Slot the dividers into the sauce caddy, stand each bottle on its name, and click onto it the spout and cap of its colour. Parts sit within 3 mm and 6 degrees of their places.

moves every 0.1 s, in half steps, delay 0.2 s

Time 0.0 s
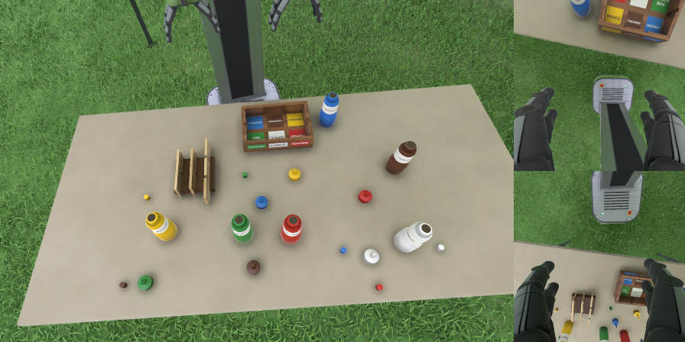C562 R441636449500600500598500522126t518426647i518574647m482574647r482426647e417601517 L520643467500600500403500478126t518574647i518426647m482426647r482574647e514605539

hold
L499500501 B503498501
B511494503
R500500500 B523488505
B535483508
B545478510
L498502486 B552474512
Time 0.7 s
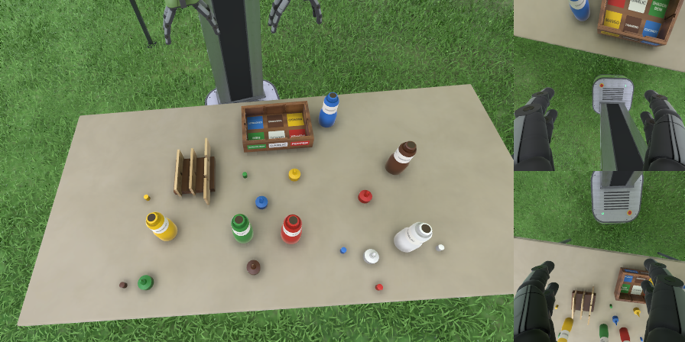C562 R441635445500600499597500523126t518426647i518574647m482574647r482426647e416601512 L519643463500600499403500477126t518574647i518426647m482426647r482574647e513605535

B557472513
R497500500 B559471514
B559471514
B555473513
B549476511
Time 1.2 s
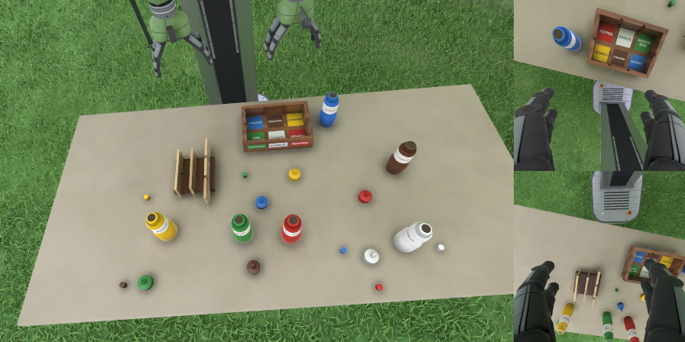C562 R438636411500600500596500528126t518426647i518574647m482574647r482426647e411601481 L516643432500600500404500472126t518574647i518426647m482426647r482574647e507605508

B541480509
B532484508
B521490505
hold
hold
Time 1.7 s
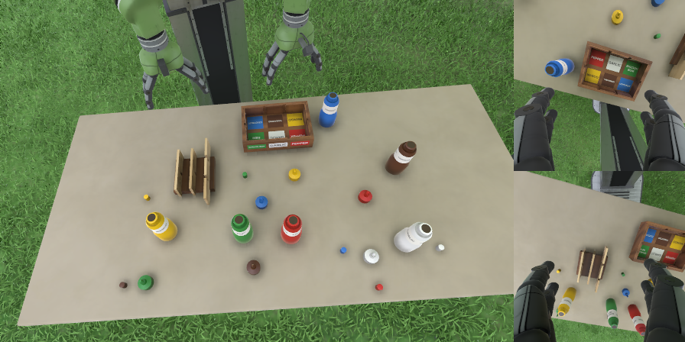C562 R437636386500600501595500531126t518426647i518574647m482574647r482426647e407601454 L514643410500600501405500469126t518574647i518426647m482426647r482574647e502605484

hold
hold
hold
hold
hold
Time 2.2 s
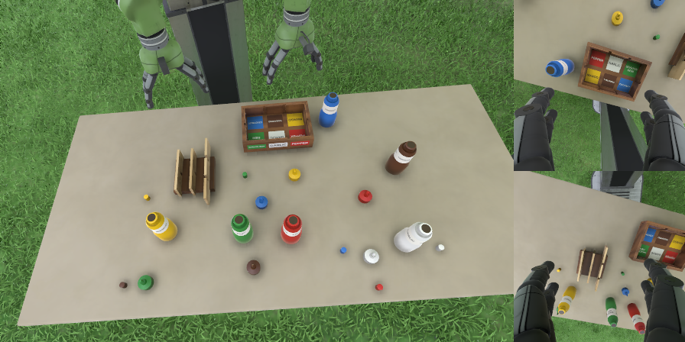C562 R437635387500600500595500531126t518426647i518574647m482574647r482426647e407601451 L514643411500600500405500469126t518574647i518426647m482426647r482574647e502605482

hold
hold
hold
R498510483500504500500 L480508491500502500500t500497500i500503500m500503500r500497500
R491524456500510500500 L460522472500504500500t500492500i500509500m500509500r500491500
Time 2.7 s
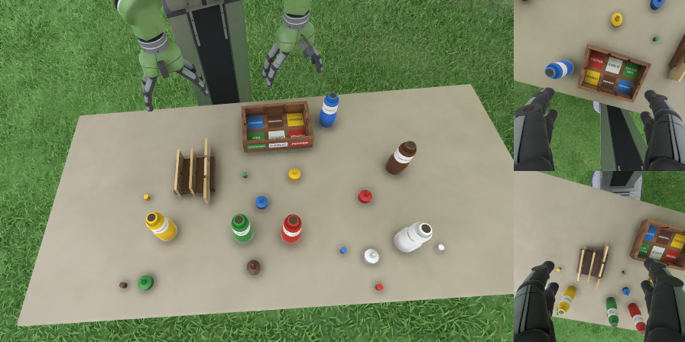C562 R437636385500600500595500531126t518426647i518574647m482574647r482426647e407601451 L514643410500600500405500469126t518574647i518426647m482426647r482574647e502605482

R485538429500514500500e512518475 L438534455500506500500t500488500i500512500m500512500r500488500e504518469
R481544416500518500500 L425540444500508500500t500489500i500511500m500511500r500489500e500512462
R475542419500518500500e511508462 L417544441499510501500t500492500i500511500m500511500r500489500e496514455
R468534431497518500500 L415544443499510501500t500494500i500511500m500511500r500489500
R455524446497520500500 L415542445499508501500t500495500i500511500m500511500r500489500
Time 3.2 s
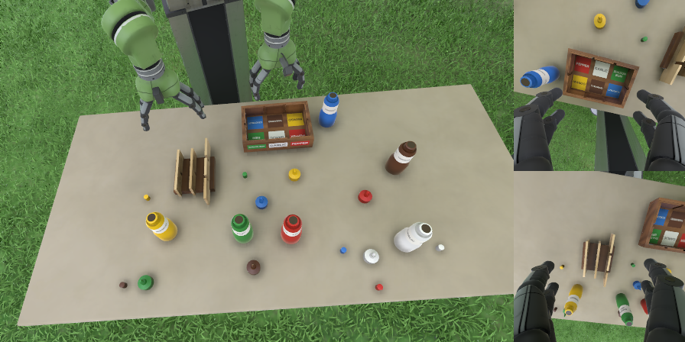C562 R434644371500600501598500520126t518426647i518574647m482574647r482426647e410603442 L501651400501600501404501474106t518561647i518439647m482439647r482561647e502608475

R439518456497522500500 L417544447497508500500t500495500i500511500m500511500r500489500
R422512464497526500500 L418546446496510501500t500493500i500511500m500511500r500489500
R409510468500528500500 L417546444497510503500t500492500i500511500m500511500r500489500
R399510472500530500500 L415546443497508503500t500491500i500512500m500512500r500488500
R395508473499532501500 L417546441499508501500t500491500i500512500m500512500r500488500
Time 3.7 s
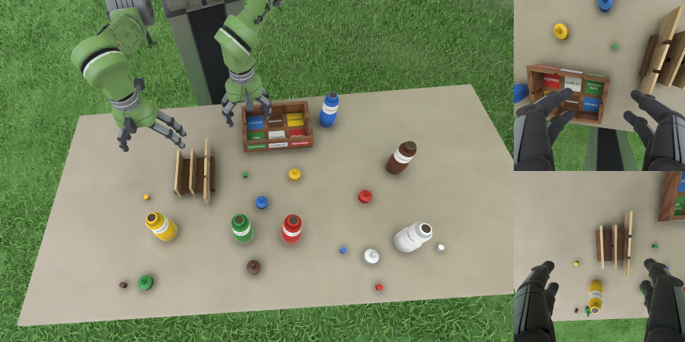C562 R419650358500600500600500501126t518426647i518574647m482574647r482426647e411606433 L480662386501600501402501482081t518552647i518455647m482455647r482545647e498613460

R396508477499532501500 L418544443499508501500t500491500i500512500m500512500r500488500
R403508482499530501500 L419544444497510503500t500492500i500512500m500512500r500488500
R420506488499524501500 L422546447497510503500t500490500i500512500m500512500r500488500
R442504494500518503500 L428548450497508503500t500488500i500511500m500511500r500489500
R469500499500510503500 L440542460497506503500t500488500i500506500m500506500r500494500
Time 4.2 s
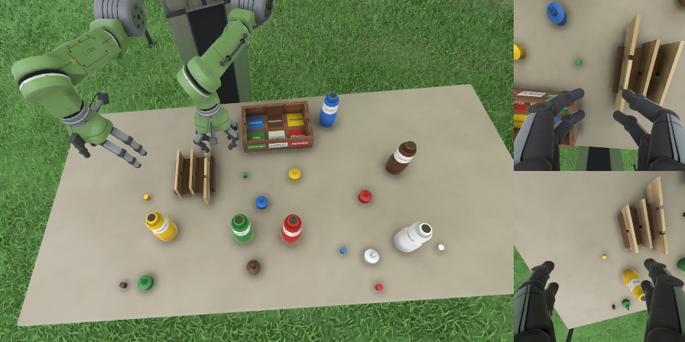C562 R393652351501600500597499474126t518426647i518574647m482574647r482426647e405607426 L458675370501600501401501490051t518539647i518472647m482472647r482528647e488614443

R490498501 L460534472t500487500i500504500m500504500r500496500
L481520488t500495499i500508498m500508498r500492498
Lt500483494i500526489m500526489r500473489
Lt500496500i500500499m500500499r500500499
Lt500489497i500510496m500510496r500490496
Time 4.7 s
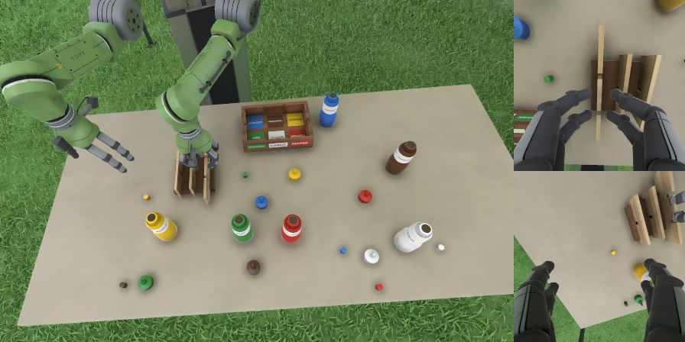C562 R387653350500600500595500468126t518426647i518574647m482574647r482426647e403607424 L446684363500600501400500493024t518523647i518483646m482483646r482517646e480610431

Lt500504503i500486505m500488504r500513504
hold
L501508499499502499500
L502522496
L500534497t500501500m500498501
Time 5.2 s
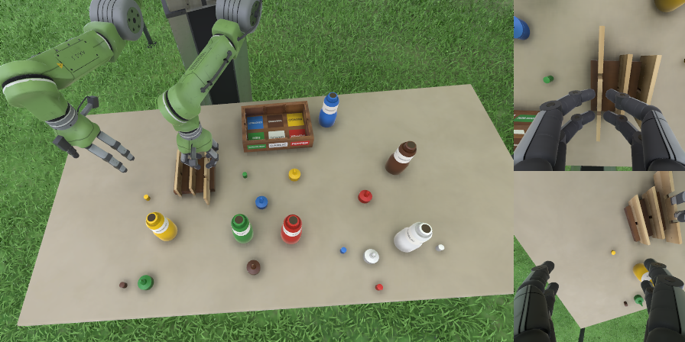C562 R387653350500600500595500468126t518426647i518574647m482574647r482426647e403607424 L446684362500600500400500493017t518518646i518484646m482484646r482516646e480611432

L501536499
L501530501t500495500i500504500m500504500r500496500
L501516501m500505500
L501508504t500495500i500504500m500505500
Lt500495500i500504500m500505500r500496500
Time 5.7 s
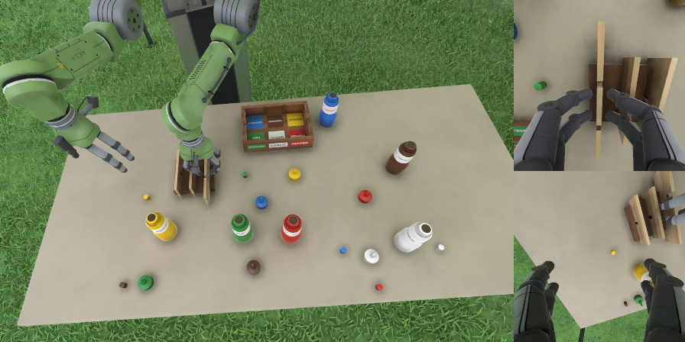C562 R387653350500600500595500468126t518426647i518574647m482574647r482426647e403607424 L446692361500600500400500494018t518517647i518483646m482483647r482518646e479611430

L500502503t500495500i500504500m500505500r500496500
L501500501t500495500i500504500m500505500r500496500
L501502501t500495500i500504500m500505500r500496500
Re499514493 Lt500500499i500505500m500500499r500496500e500496497
Lt500500499i500499500m500500499r500496500
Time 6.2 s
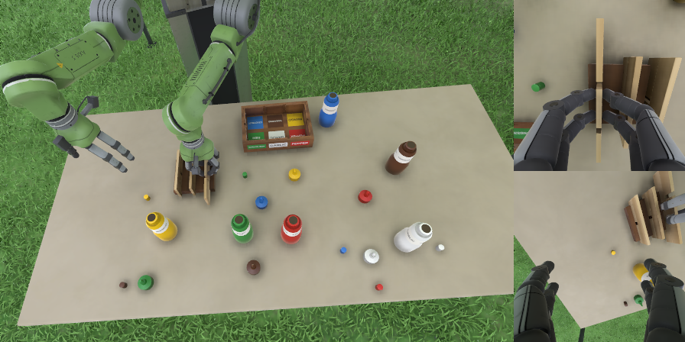C562 R387653350500600500595500468126t518426647i518574647m482574647r482426647e403607424 L446693361500600499400500494006t518510647i518488647m482489647r482512646e479611429

R501498501 L503498503t500493497i500507497m500509496r500494497
L503484503t500482492i500521489m500524489r500480489
L503462506500498500500t500474486i500535479m500536479r500468480
L510450510500490500500t500472483i500538474m500539474r500465476
L524454519500476500500t500473484i500537475m500537475r500465477
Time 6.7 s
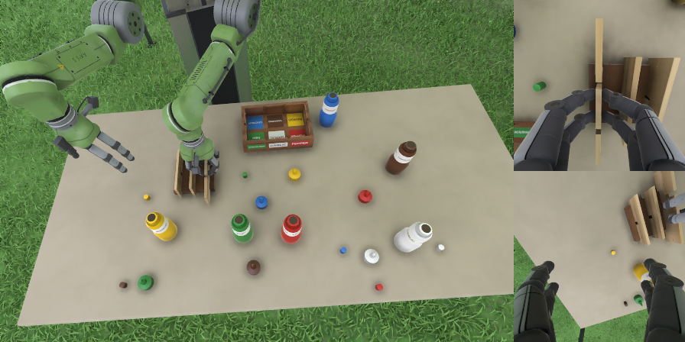C562 R387653350500600500595500468126t518426647i518574647m482574647r482426647e403609424 L447691361500600500400500494002t518508646i518489646m482490646r482509646e479611430

L539466529500464500500
L546472537500460500500
R513506507500498500500t500505500i500495500m500495500r500505500 L550476538500460500500i500537475
R534518515500494500500t500511500i500489500m500489500r500511500 L553480541500460500500
R557534526500486500500t500512500i500489500m500489500r500511500 L554482542501460499500
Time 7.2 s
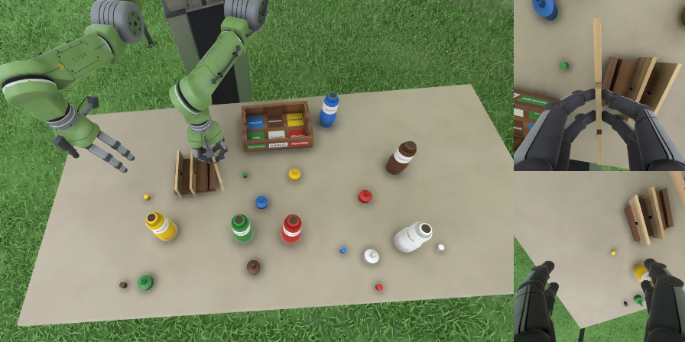C562 R387653350500600500595500468126t518426647i518574647m482574647r482426647e403609424 L454681368500600499405500469001t519507646i518490646m482491646r482509645e484614438

R577546535500482500500t500510500i500489500m500489500r500511500 L554484542503460500500
R590554539500478500500t500507500i500489500m500489500r500511500 L556484541501460499500
R592556539499478499500t500505500i500489500m500489500r500511500 L554486542500460500500
R592556539499478499500t500505500i500489500m500489500r500511500 L553488541500460500500
R592556542499478499500t500506500i500489500m500489500r500511500 L553490541501460499500
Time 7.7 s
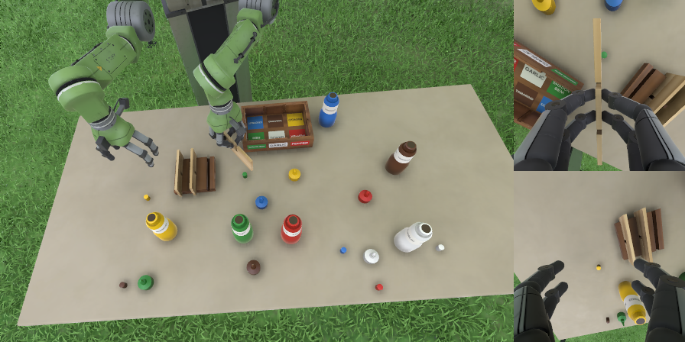C562 R405664358500600501598500482099t518442647i518557647m482557647r482443647e407615432 L468677378500600499422500437001t519507646i518490646m482491646r482509645e492618450

R591556541500478500500t500507500i500489500m500489500r500511500 L554492540501460499500
R588558538500478500500t500508500i500489500m500489500r500511500 L556496541501460499500
R577552532499482499500t500508500i500489500m500489500r500511500 L554498542500460500500
R562542527499486499500t500509500i500488500m500488500r500512500e500508514 L553498541500460500500
R539528518499492499500t500509500i500488500m500488500r500512500 L553500541501460499500
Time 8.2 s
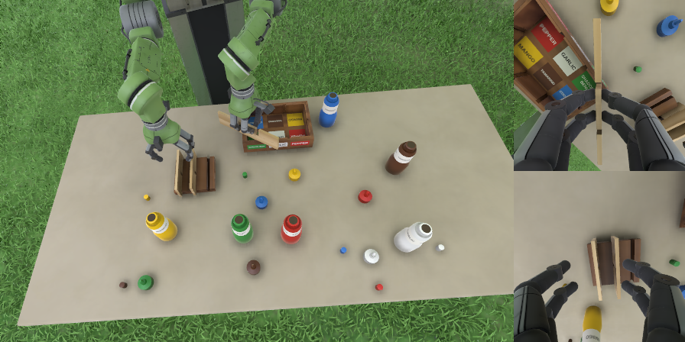C562 R428679367499600500600501501073t518452647i518541647m482541647r482459647e410622441 L482675388500600499449499414001t519507646i518490646m482491646r482509645e498621462

R517514509500496497500t500509500i500487500m500487500r500513500 L553502541501462499500
Rt500511500i500487500m500487500r500513500 L550504541500462500500
Rt500512500i500494500m500494500r500506500 L550508541500460500500
Rt500513499i500494499m500494499r500506499 L547514538501462499500
Rt500513499 L544518535501464499500
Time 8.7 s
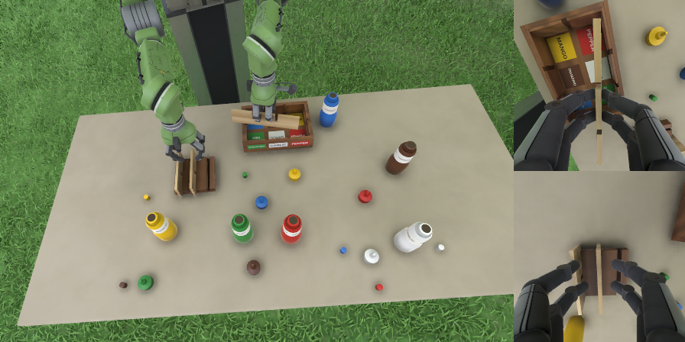C562 R435684370500600500600500507041t518466647i518523647m482523647r482477647e410623443 L495675398500600499482499402001t519507646i518490646m482491646r482509645e502622474

Rt500506498i500488496m500488496r500512496 L532514525500474500500
Rt500501500i500499500m500499500r500501500 L515506513500488500500
Rt500501500i500499500m500499500r500501500 L504500504
Rt500512497i500488496m500488496r500512496
Rt500501501i500502501m500502501r500498501 Li500538474m500536477
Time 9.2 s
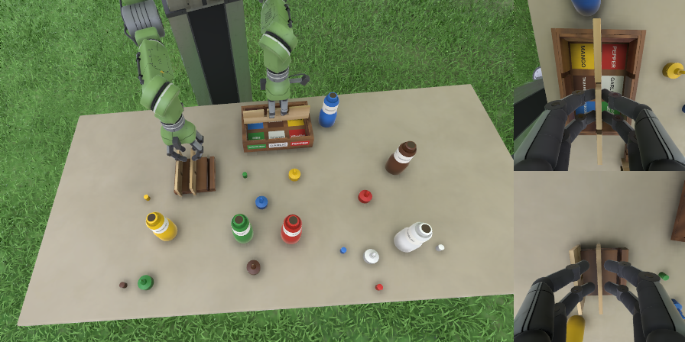C562 R435684370500600500600500507022t518478646i518516645m482516645r482484645e410623443 L504679404500600499505499400001t519507646i518490646m482491646r482509645e502623481

Rt500502500i500498500m500498500r500502500 L499504501501502499500
Rt500496502i500509503m500509503r500491503 L497512503503504497500
L497518503503506497500
L499518501
L499512501
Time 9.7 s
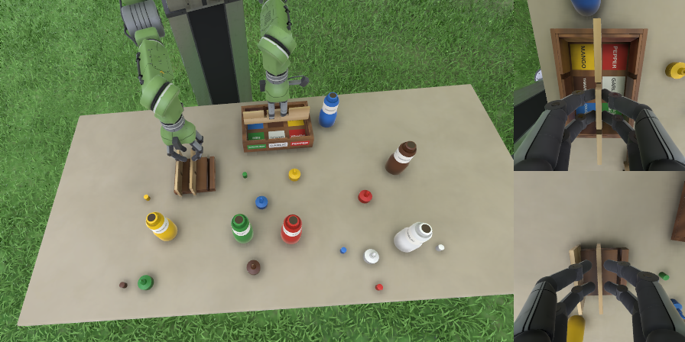C562 R434684370500600500600500507018t518482646i518516646m482516646r482484646e410623443 L503680404501600501503501400001t519507646i518490646m482491646r482509645e502623481

Le500512497
L500500503
hold
hold
hold
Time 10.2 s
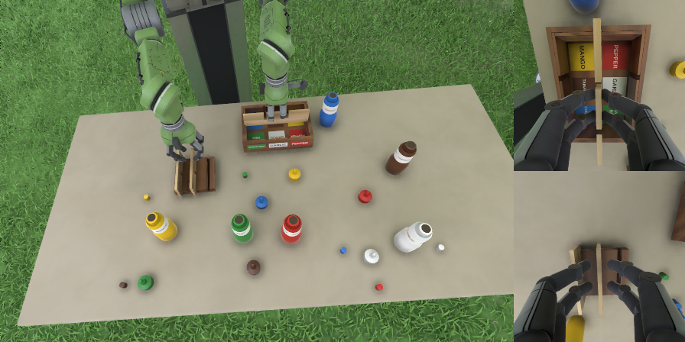C562 R434684370500600500600500507022t518481647i518519647m482519647r482481647e410623443 L503683404501600501502501400001t519507646i518490646m482491646r482509645e502625481

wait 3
R500514500499498501500 L500518503501500501500
R500528500499496501500 L499538501
R500534500 L499544501
R500532500t500503500i500497500m500497500r500503500 L499538501500500500500t500480489i500530482m500528484r500472484
R500522500t500505500i500495500m500495500r500505500 L500522503500500500500t500493497i500511495m500510496r500490496
R499510501i500495500m500495500r500505500 L500510503t500501500i500499500m500499500r500501500
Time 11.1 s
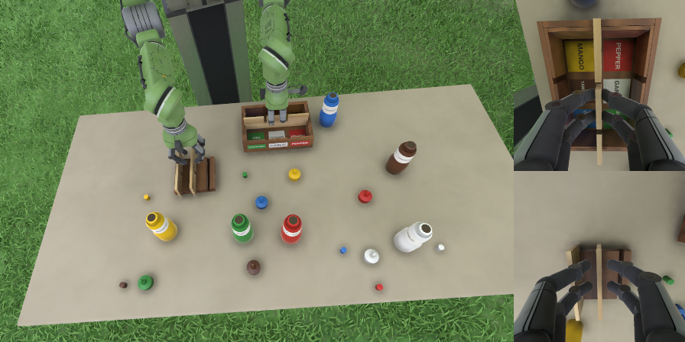C562 R435689370500600500600500508022t518481647i518519647m482519647r482481647e410624443 L503689404501600502502502400001t519507646i518490646m482491646r482509645e502626480

R499502501t500505500i500495500m500495500r500505500 L500502503t500501500i500499500r500501500
R500502503t500505500i500495500m500495500r500505500 Lt500502500i500499500m500499500r500502500
R500502503t500505500i500495500m500495500r500505500 Lt500502500i500498500m500499500r500502500
R500502503t500505500i500495500m500495500r500505500 L500494503t500506500i500495500m500495500r500505500
R499502501t500499500i500499500m500494500r500506500 L499474501t500510500i500492500m500491500r500509500
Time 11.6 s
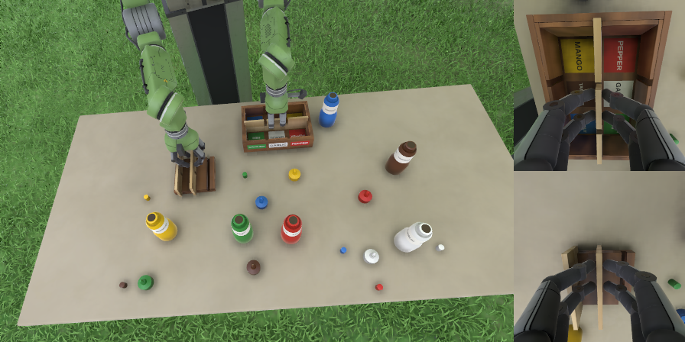C562 R435692369500600499600500508009t518488647i518513647m482513647r482487647e410625443 L503692405501600502502502400006t519510647i518488647m482489646r482511646e502627480

Rt500505497i500491496m500491496r500508496 L501454501500498500500t500508500i500495500m500493500r500507500
R500500503t500516491i500476487m500477487r500523487 L514448500500492500500t500504500r500504500
R500494503t500526485i500465477m500465476r500535476 L531452498500486500500
R501474501t500527484i500463475m500463474r500537474 L558454497500480500500
R503456503t500526485m500464475r500536475 L579452496500474500500
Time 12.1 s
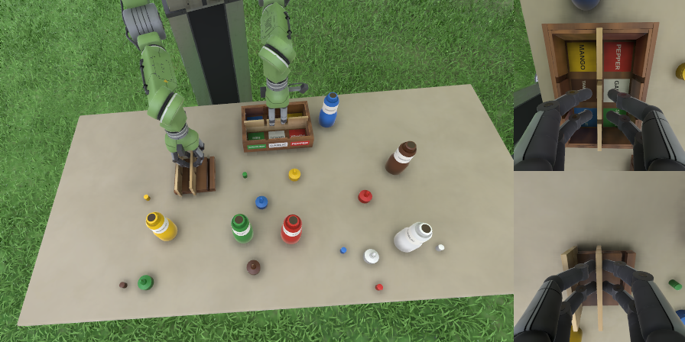C562 R434692369500600500600500508003t518490646i518510646m482509647r482490647e410625443 L504685405501600502504502400022t519519647i518481647m482481647r482519646e502625480

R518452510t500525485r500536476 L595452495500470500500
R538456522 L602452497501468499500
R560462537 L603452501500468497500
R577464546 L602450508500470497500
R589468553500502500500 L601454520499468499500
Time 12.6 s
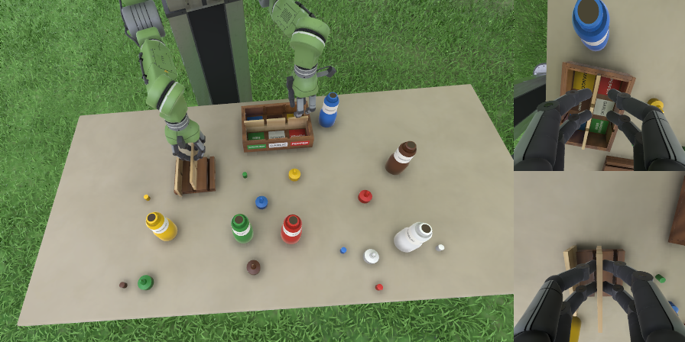C562 R438684371500600499600500508001t518492645i518509646m482509646r482491646e410623444 L524673403499600502527502404022t519519647i518481647m482481647r482519646e503622475

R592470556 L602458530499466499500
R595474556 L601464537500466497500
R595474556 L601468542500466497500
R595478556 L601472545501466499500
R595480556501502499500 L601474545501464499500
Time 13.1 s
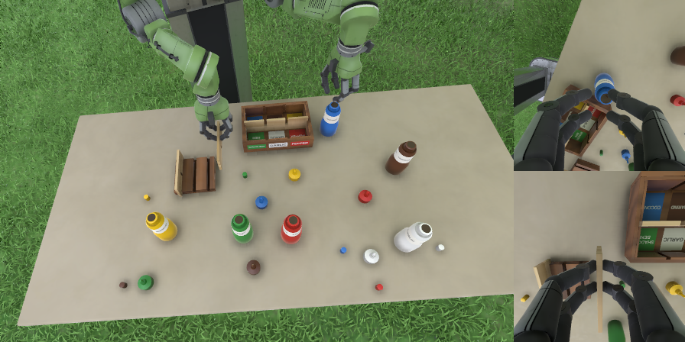C562 R460676384499600499600501507001t518492645i518509646m482509646r482491646e412622444 L551662408499600501553501415022t519519647i518481647m482481647r482519646e509618469

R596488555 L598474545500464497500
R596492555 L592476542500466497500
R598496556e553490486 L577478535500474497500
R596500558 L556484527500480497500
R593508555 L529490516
